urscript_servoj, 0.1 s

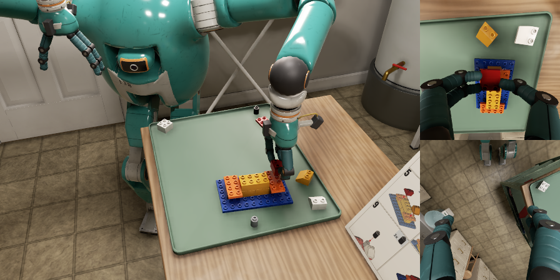R joints 135 61 -67 117 122 -98 1, 364 -80 209, 0 0 -100, 0 100 0, 126, tips 0 -75 146, 12 74 147, -12 74 147. L joints 136 92 -117 88 -69 79 33, 520 446 67, -1 0 -100, 96 28 -1, 26, tips 0 23 129, 12 -20 131, -12 -20 130. Torso joints 387. Base. Camera 1135 403 658, -75 -14 -64, -15 99 -3
servoj([2.3567, 1.0665, -1.1769, 2.0472, 2.1259, -1.7135, 0.0120]) # right
rq_move(0) # right
set_thumb([0.000, -0.075, 0.146]) # right
set_index([0.012, 0.074, 0.147]) # right
set_middle([-0.012, 0.074, 0.147]) # right
servoj([2.3658, 1.6032, -2.0363, 1.5285, -1.2126, 1.3831, 0.5673]) # left
rq_move(203) # left
set_thumb([0.000, 0.023, 0.129]) # left
set_index([0.012, -0.020, 0.131]) # left
set_middle([-0.012, -0.020, 0.130]) # left
set_torso([0.387])
set_base([0.000, 0.000, 0.0000])

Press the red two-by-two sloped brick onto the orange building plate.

servoj([2.3536, 1.0668, -1.1778, 2.0488, 2.1247, -1.7109, 0.0119]) # right
servoj([2.3449, 1.5628, -2.0511, 1.4898, -1.1953, 1.3446, 0.5724]) # left
rq_move(233) # left
set_thumb([0.000, 0.008, 0.121]) # left
set_index([0.012, -0.008, 0.125]) # left
set_middle([-0.012, -0.007, 0.125]) # left
set_base([0.000, 0.000, 0.0001])
